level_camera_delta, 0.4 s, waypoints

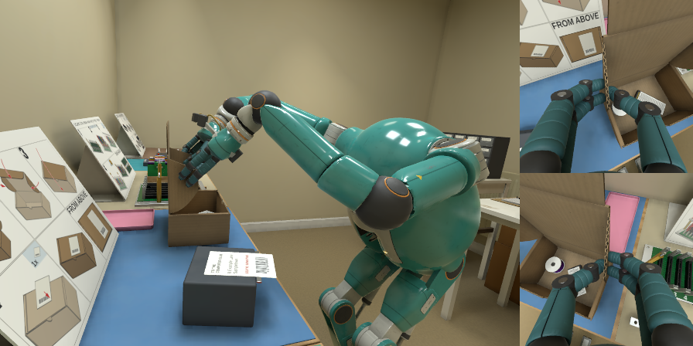R -213 155 844, -54 72 -44, -63 0 78, 0, tips 0 -8 145, 12 9 146, -12 7 146. L -152 154 633, -69 72 7, 11 0 99, 0, tips 0 7 145, 12 -9 146, -12 -7 146. Base. Camera 325, 1 20 98, 100 -7 0

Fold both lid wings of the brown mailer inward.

R513505481498533504500t500512495i500487495m500493498 L502505524499468504501t500490495i500511496m500506498 B500500500
